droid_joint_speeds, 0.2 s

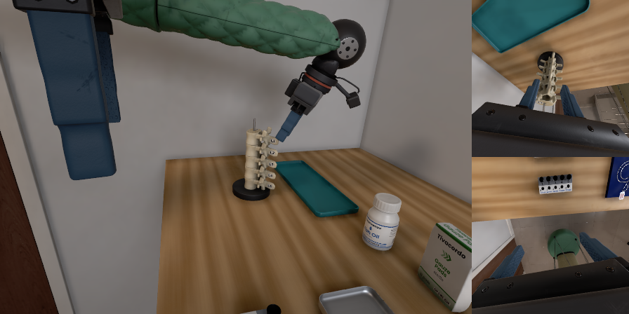R joints 71 23 -80 112 -106 99 -93, 636 77 289, 0 0 -100, 0 -100 0, 110. L joints 74 26 -83 46 69 -103 -25, 977 376 171, -31 31 -90, -71 -71 0, 42. Torso joints 884. Camera 659 -123 337, 34 87 -37, 93 -36 2

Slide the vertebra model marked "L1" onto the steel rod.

[0.00, 0.00, 0.00, 0.00, 0.00, 0.00, 0.00, 0.00, 0.22, -0.17, -0.11, -0.20, 0.13, -0.10, -0.05, 0.62, -0.003]
